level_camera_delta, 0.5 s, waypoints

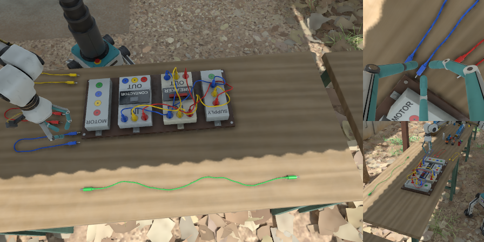R -452 820 366, 0 100 0, -23 0 97, 25, tips 0 -19 199, 16 10 200, -17 10 199. Base. Camera 876, -2 90 44, 100 2 0

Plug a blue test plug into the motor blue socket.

R511544516501501500501t500501500i500500500m500500500 B500500500
